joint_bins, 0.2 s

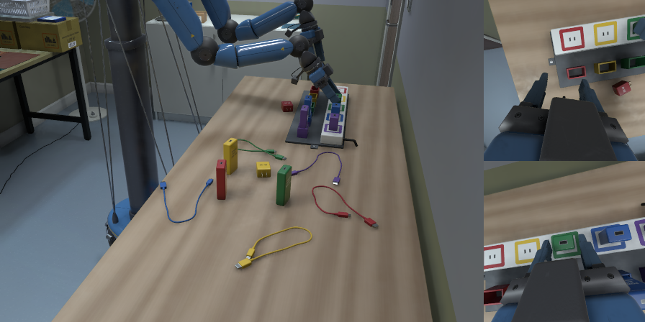R joints -20 24 74 -15 -60 24, 693 -42 930, 65 0 -76, 0 -100 0, 55. L joints 1 19 100 7 -100 -18, 601 194 989, 32 -12 -94, -33 -94 0, 63. Torso joints 745. Base. Camera 726 -1571 1478, -21 85 -48, 97 24 0

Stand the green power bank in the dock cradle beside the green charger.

129 127 144 131 112 122 195 128 128 128 128 128 128 171 128 128 128 128
